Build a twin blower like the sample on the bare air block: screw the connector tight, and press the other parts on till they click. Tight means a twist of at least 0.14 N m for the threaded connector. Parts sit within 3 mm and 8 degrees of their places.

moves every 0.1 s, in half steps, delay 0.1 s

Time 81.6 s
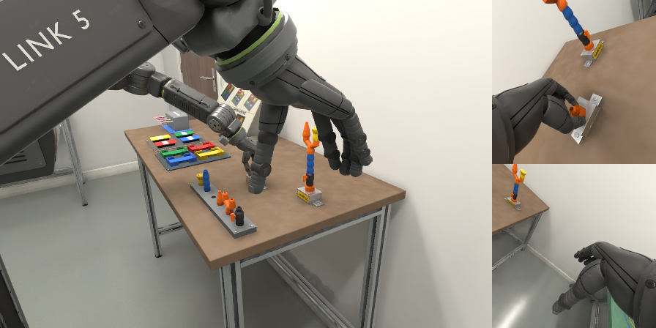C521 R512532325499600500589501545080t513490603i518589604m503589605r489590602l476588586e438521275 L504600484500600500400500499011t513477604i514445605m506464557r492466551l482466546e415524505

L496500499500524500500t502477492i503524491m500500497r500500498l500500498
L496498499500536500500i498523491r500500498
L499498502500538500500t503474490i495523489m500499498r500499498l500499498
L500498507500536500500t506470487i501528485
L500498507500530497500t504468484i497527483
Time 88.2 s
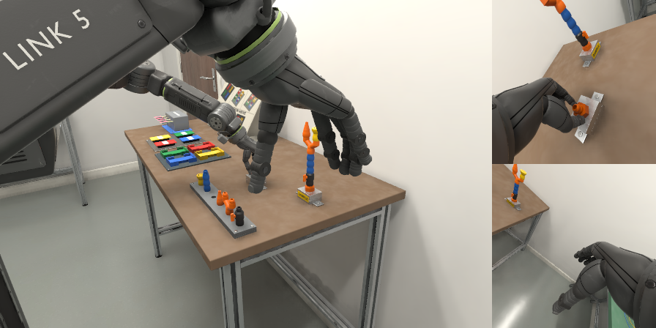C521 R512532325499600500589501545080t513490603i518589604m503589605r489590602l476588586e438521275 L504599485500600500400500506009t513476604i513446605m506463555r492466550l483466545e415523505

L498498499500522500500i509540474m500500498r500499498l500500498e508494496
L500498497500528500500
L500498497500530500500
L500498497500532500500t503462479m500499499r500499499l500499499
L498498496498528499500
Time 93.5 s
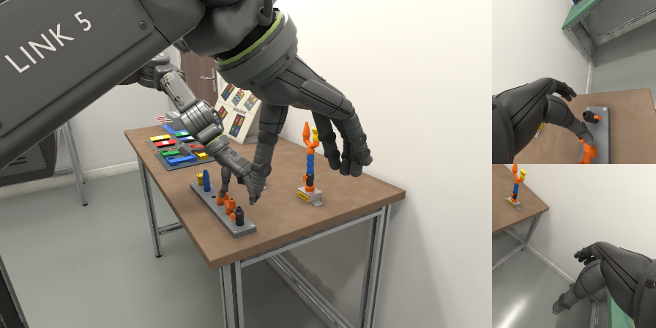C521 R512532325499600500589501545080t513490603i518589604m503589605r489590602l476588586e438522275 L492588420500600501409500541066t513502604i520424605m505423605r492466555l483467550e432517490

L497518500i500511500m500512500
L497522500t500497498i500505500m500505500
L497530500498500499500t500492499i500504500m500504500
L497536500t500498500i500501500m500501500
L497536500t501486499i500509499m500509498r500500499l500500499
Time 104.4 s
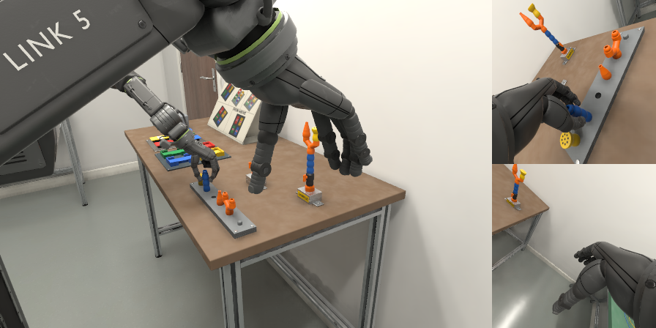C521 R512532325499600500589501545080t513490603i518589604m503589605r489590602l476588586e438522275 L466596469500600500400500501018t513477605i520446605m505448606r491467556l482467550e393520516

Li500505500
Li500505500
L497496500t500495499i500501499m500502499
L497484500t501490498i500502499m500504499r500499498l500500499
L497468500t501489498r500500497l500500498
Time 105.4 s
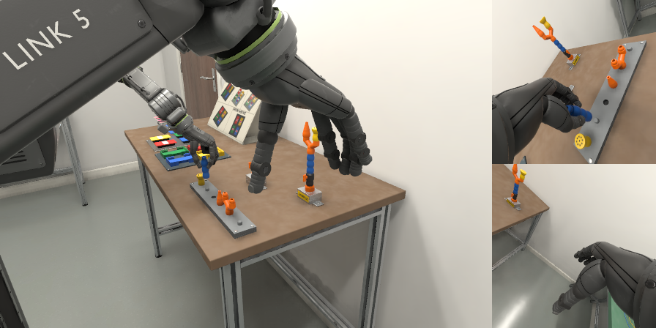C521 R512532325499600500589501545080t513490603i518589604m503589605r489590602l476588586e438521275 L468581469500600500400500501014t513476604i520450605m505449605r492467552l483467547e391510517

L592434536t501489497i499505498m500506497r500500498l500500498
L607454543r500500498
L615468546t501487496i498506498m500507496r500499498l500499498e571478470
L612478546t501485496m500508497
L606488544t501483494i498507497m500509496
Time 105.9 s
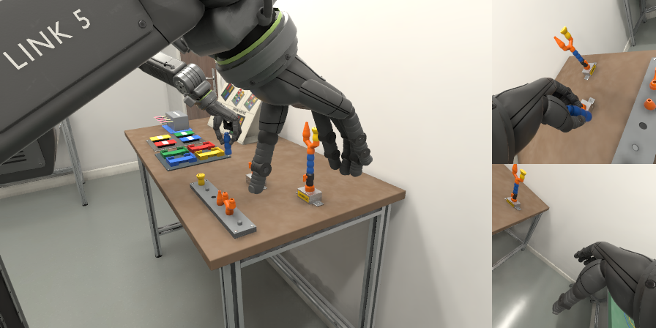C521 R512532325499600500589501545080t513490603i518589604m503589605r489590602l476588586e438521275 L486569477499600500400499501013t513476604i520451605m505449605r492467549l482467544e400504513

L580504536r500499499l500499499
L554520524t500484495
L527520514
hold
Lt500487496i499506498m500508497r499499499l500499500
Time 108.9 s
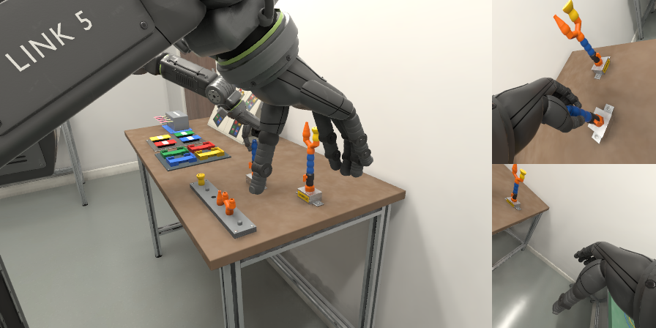C521 R513532325499600500589501545080t513490603i518589604m503589605r489590602l476588586e438522275 L504579483498600504400498501013t513476604i519451605m505449605r491464547l482464543e414509506

Lt500487497i499504499
Lt500486495i499505498m500509496
Lt501484495i499507498
hold
Lt500492498i499503499m500505498
L497496500t499500500i499499500m499500500
Lt500501500m500499500
L497496500t500502500i500498500m500498500
L497484500t500502500i500498500m500498500
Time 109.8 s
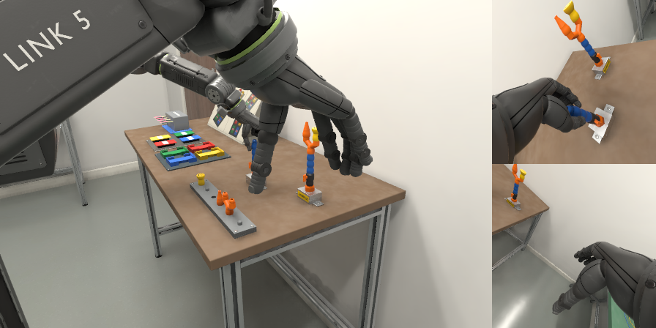C521 R512532325499600500589501545080t513490603i518589604m503589605r489590602l476588586e438522275 L504578484498600504400498501017t513477605i520449605m505447605r491464547l482464543e414509506

L497464500t500502500i500497500m500497500
L497442500t500507500i500490500m500492500r500500502l500502502
L496426499i500490500m500492500r500501503l500501502e492460501
L486428478502496501500i500492500r500501506l500501503
L474444440504488501500t500502500m501497500
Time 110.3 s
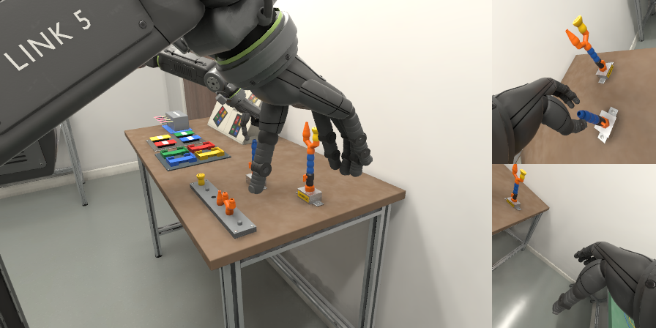C521 R512532325499600500589501545080t513490603i518589604m503589605r489590602l476588586e438522275 L504568483498600504400498501032t513484604i520439605m505439605r491465549l481466544e413505507

L462470406509478501500l501502503
L455496384513470502500r500500502l501501503
L453522377516464504500l501501503
L454542379518458503500r500500501e581494428
L455556381518458503500r500500501e594488403
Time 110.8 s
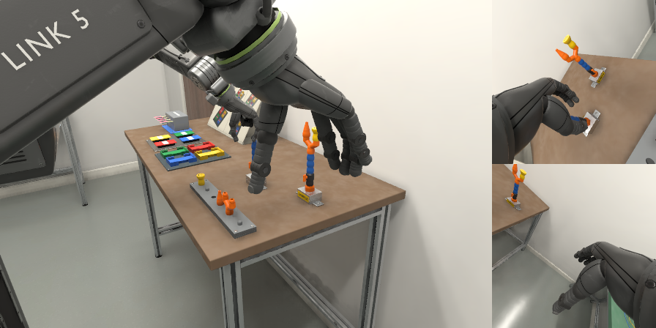C521 R512532325499600500589501545080t513490603i518589604m503589605r489590602l476588586e438521275 L496566462495599511402497481035t513485604i520437605m506437605r491465554l482467549e418498502

L455562384519458501500l500500501e599478376
L456566390516464502500r500501501e592482364
L459572396512472501500e580498365
L466570417507484500500e559520394
L475566445504492501500e537544438
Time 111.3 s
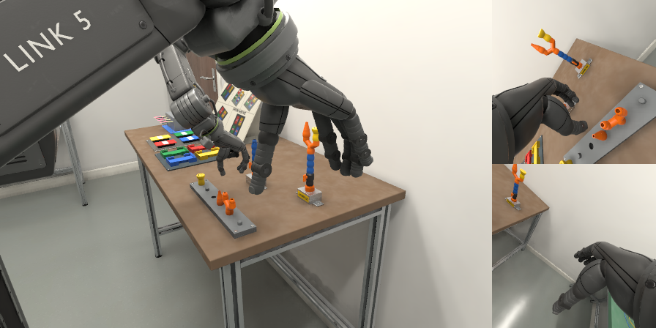C521 R512532325499600500589501545080t513490603i518589604m503589605r489590602l476588586e438522275 L487580438490597521410500456035t513485604i520437605m506437605r491466556l482467550e438495478

L485550472e519552477
L493528490e509536491
L495510497
L496502499
hold
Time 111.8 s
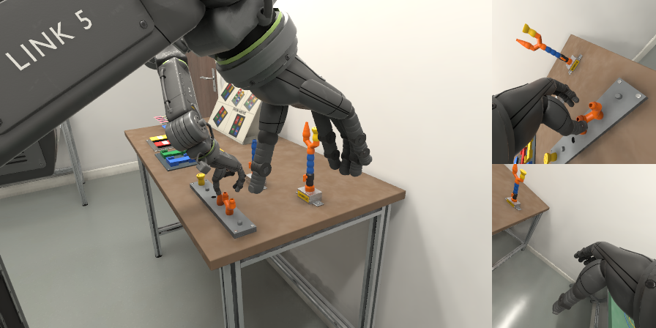C521 R512532325499600500589501545080t513490603i518589604m503589605r489590602l476588586e438522275 L485588433489597522411500454035t513485604i520437605m506437605r491466556l482467550e443502470

hold
L499518502t500499500m500501500
L499538502t500494499i500503499m500503499r500500499e503540502
L499552502t500498500i500501500m500501500r501500500e503562507
L496552502t500494499i500503499m500503499r500500499
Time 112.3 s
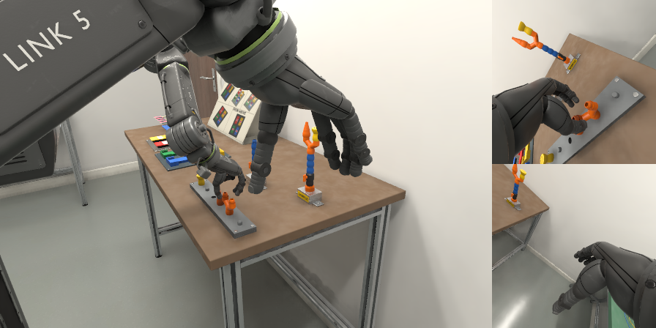C521 R512532325499600500589501545080t513490603i518589604m503589605r489590602l476588586e438521275 L485593433489597522411500454030t513482604i520439605m506439605r491466555l482467550e443508470

L496546502t500501500i500499500m500499500r500500501
L496536502r500500501
L497520500i500499501r500500501
hold
Lr500500499
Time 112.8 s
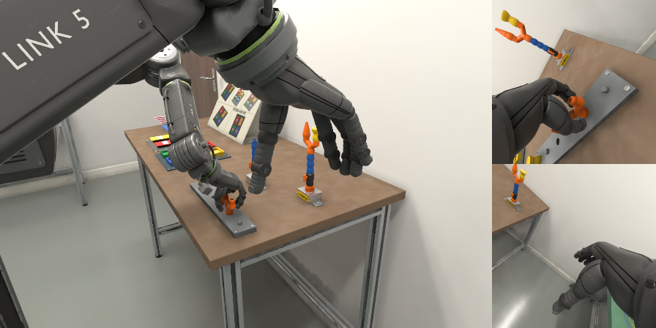C521 R512532325499600500589501545080t513490603i518589604m503589605r489590602l476588586e438521275 L485600433489597522411500454031t513482604i520438605m506438605r492466556l482467550e443514470

L497500500
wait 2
Lt500496501i500506500m500504501
hold
Lt500496500i500506500m500505500
Lt500494500i500506500m500506500
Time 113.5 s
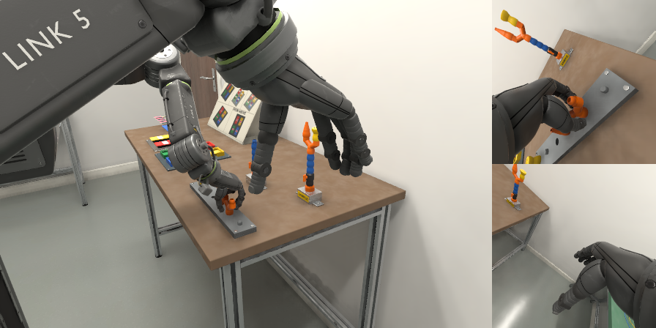C521 R512532325499600500589501545080t513490603i518589604m503589605r489590602l476588586e438521275 L485601433489597522411500454024t513480605i520444606m506441606r492466555l482467550e443514470

Li500506500m500506500
Lt500496500i500506500m500506500
Lt500495500i500505500m500506500
Lt500500499i500501499m500506499
Lt500495498i499505498m499503498
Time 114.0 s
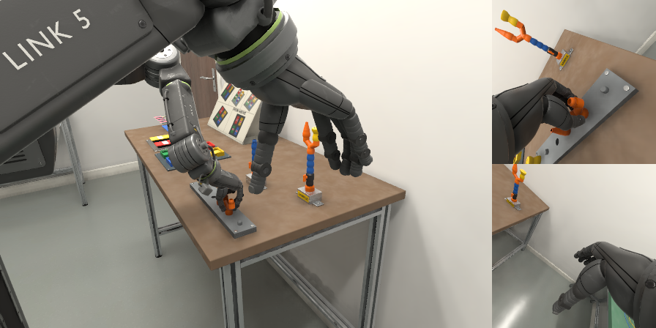C521 R512532325499600500589501545080t513490603i518589604m503589605r489590602l476588586e438521275 L485600433489597522411500454014t513475605i520449606m506449606r492466555l482467550e443514470

Lt501487496i499508497m499505497r500499498l500499498
Lt501485496m499505497r500500497l501500498
Ll501500498
L497490500i498508498r500500498l501500498
L499476502m500507497r500500498
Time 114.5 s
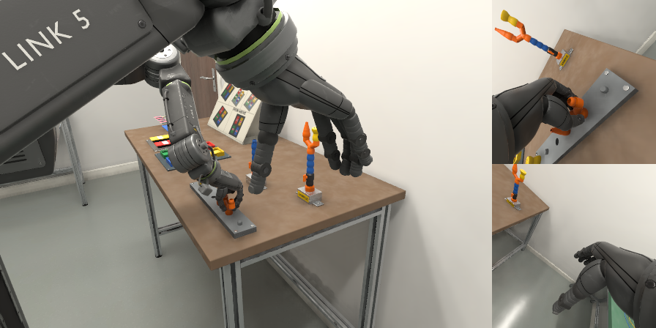C521 R512532325499600500589501545080t513490603i518589604m503589605r489590602l476588586e438521275 L485600433489597522411500454011t513474604i521450606m505449605r492466552l483467547e443514470

L499454502t501487496i498508497r500500498l500500498e499458502
L497430500t501486496r500500498l500500498e498436499
L496408502t501486495r500500498e495408494
L499390504t502484495i498509497m500508497r500500498l500499498e486384492
L505386523t502482494m500509496r500499498e475374494
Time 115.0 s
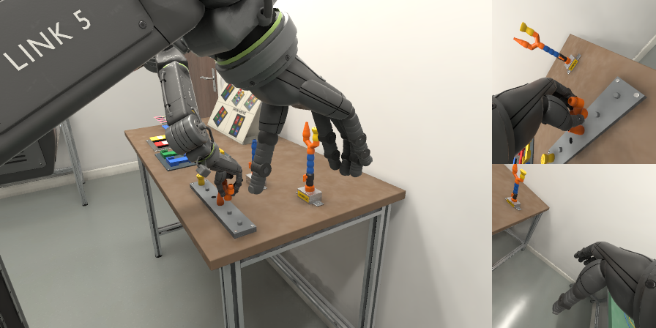C521 R512532325499600500589501545080t513490603i518589604m503589605r489590602l476588586e438521275 L485588433489597522411500454011t513474604i520451605m505449605r492466550l482467545e443504470

L517392549e463388513
L526410577i498510496l500499499
L533432598r500499499
L538448611
L540458615
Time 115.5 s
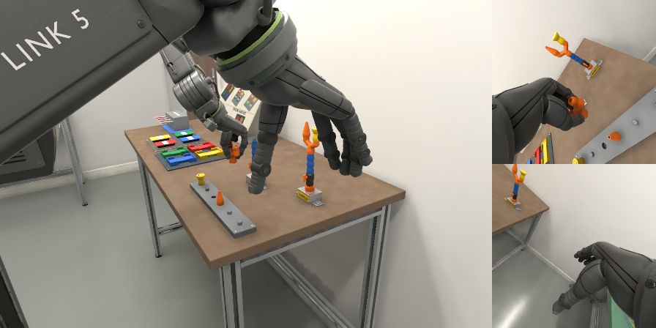C521 R512532325499600500589501545080t513490603i518589604m503589605r489590602l476588586e438521275 L490568446489597522411500454011t513474604i520451605m506449605r492465548l482465543e435484475

L541460618
L539462617r499499499
L539466614
L538472611e472522546
L532486597e480534542
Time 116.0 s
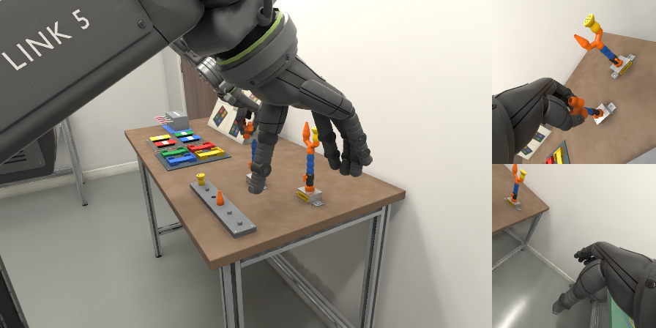C521 R512532325499600500589501545080t513490603i518589604m503589605r489590602l476588586e438521275 L499560471488597521411500454011t513474604i520451605m506449605r491464547l482465543e427483488

L522506572
L513516544
hold
hold
L497500500
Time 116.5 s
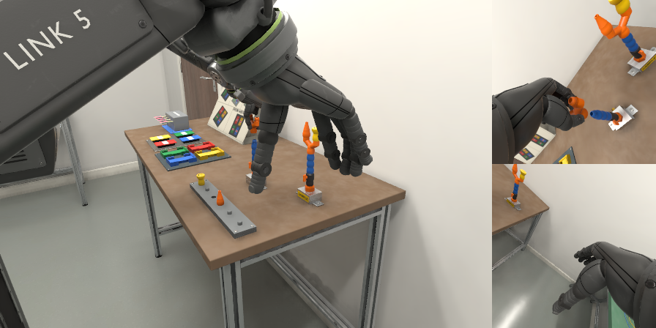C521 R512532325499600500589501545080t513490603i518589604m503589605r489590602l476588586e438521275 L504561483488597522411500454011t513474604i520451605m506449605r491464547l482465543e424488494

hold
hold
L498508503497498498500
L498516503495496497500
L498522503496496495500
L498524503496496495500
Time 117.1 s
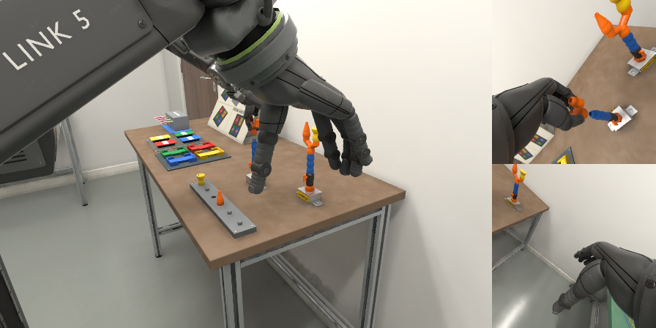C521 R512532325499600500589501545080t513490603i518589604m503589605r489590602l476588586e438521275 L504563484489597520412500453011t513474604i520451605m506449605r491464547l482465543e424490494

L498522503
L498518503
L497514500
L497514500
L497514500
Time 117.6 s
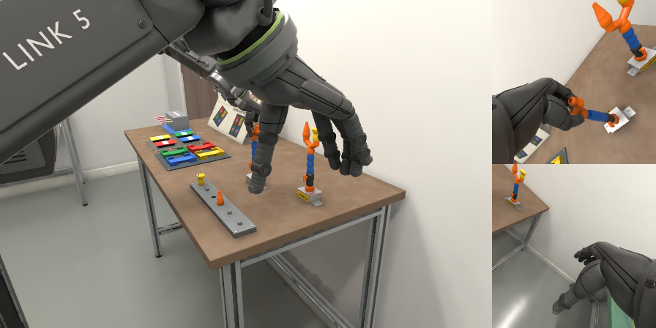C521 R512532325499600500589501545080t513490603i518589604m503589605r489590602l476588586e438521275 L504567484491598519413501451011t513474604i520451605m506449605r491464547l482465543e425492495

L497514500
L497514500e501522506
L496514502i499508497e499526509
L496514502
hold
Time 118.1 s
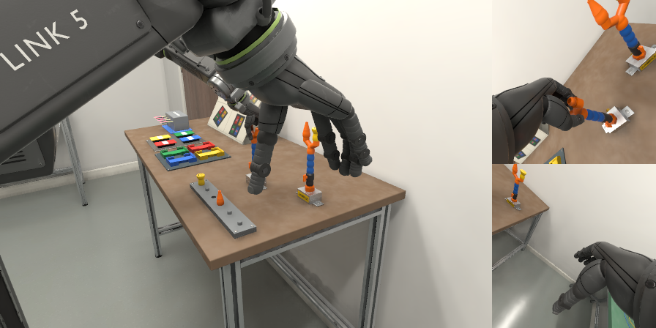C521 R512532325499600500589500545080t513490603i518589604m503589605r489590602l476588586e438521275 L504570484491598519413502451010t512474604i520452605m506449605r491464547l482465543e425495496

L496506502
L496502502
L496496502
L496492502
hold
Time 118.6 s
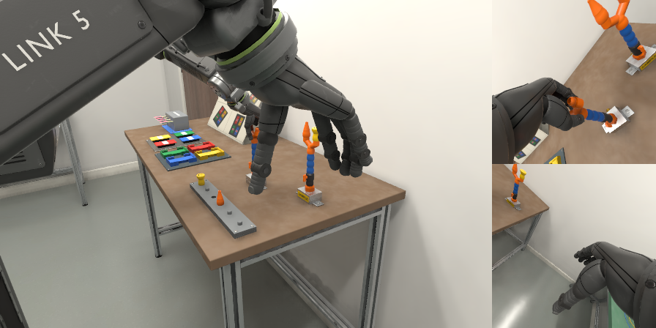C521 R512532325499600500589501545080t513490603i518589604m503589605r489590602l476588586e438521275 L504569484491598519413501451010t513474604i521452605m506449605r491464547l482465543e425496496

hold
L497492500
hold
L497492500
L497490500
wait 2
L497494500t502486496i498507498m499507497
Lt500495499i499502499m500502499
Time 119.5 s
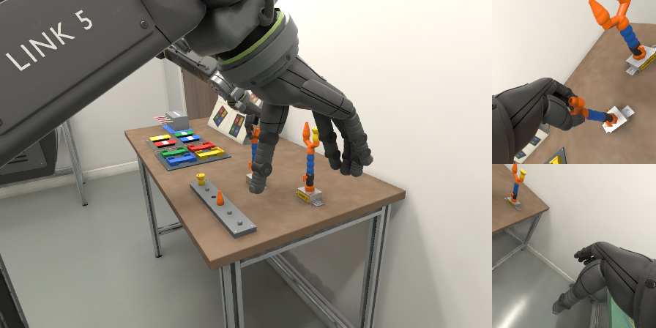C521 R513532325499600500589501545080t513490603i518589604m503589605r489590602l476588586e438522275 L504569484491598519413501451011t513474605i521451606m506449606r491464547l482465543e424496496

Lt500501500i500499500m500499500
L497490500t500501500i500499500m500499500
L497474500t500501500i500498500m500498500
L496456502t500502500i500498500m500497500
L496440502t500505500i500493500m500494500r500501501l500500501
L493432500t500510500i500488500m500490500l500501503
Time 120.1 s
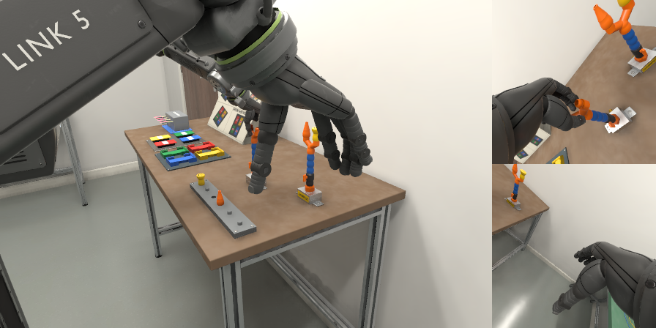C521 R512532325499600500589501545080t513490603i518589604m503589605r489590602l476588586e438521275 L504565484491598519413501451016t513476605i521448606m506447606r491464547l482465543e424494496

L468434497497504500500i499489499m500490499r500501505e468460514
L440446494496508499500t499506499r500501504l501501504e447460529
L409470494491516499500i499497500m499497500l500500503e421470549
L389500494488524499500r500502503
L389536494486530500500r500501503l500500501
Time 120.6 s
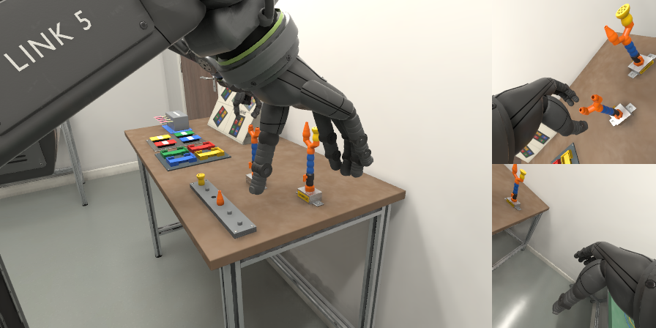C521 R512532325499600500589501545080t513490603i518589604m503589605r489590602l476588586e438521275 L494553483493598516410501457038t513486604i520436605m506435605r491466552l482466548e410486504

L396566494484534498500r500500502l500500501
L409588494482536497500
L416600494482538497500r500499501
L420604494484536498500e424580541
L423604494484532498500r500500501
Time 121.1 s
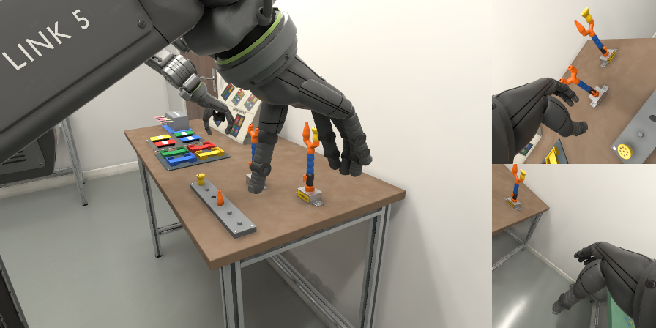C521 R512532325499600500589501545080t513490603i518589604m503589605r489590602l476588586e438521275 L475566481498600508402500479038t512486604i520435606m505435606r491466554l481466549e395495514

L429602496488522499500
L439600496491516499500e452576515
L458584497
L474566499
L488538499
